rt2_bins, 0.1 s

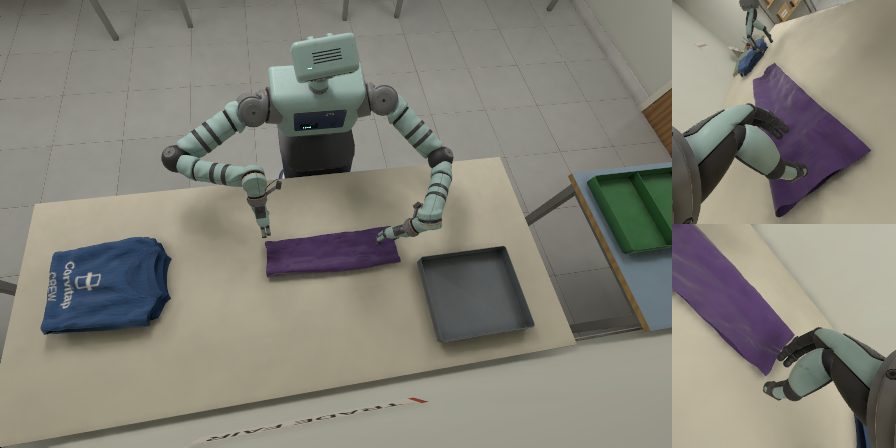R 466 -234 82, 0 0 -100, 100 0 0, 34, tips 13 16 105, 18 63 105, 4 63 105. L 556 198 54, 0 -6 -100, -5 100 -6, 49, tips 13 -8 105, 18 -70 105, 3 -70 105. Base. Camera 955 -130 1202, -39 12 -92, 15 99 6

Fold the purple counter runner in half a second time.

0 128 128 128 128 128 128 147 128 128 128 128 128 128 128 128 128 129 128 128 129 127 125 98 128 128 128 128 128 128 128 128 128 128 128 128
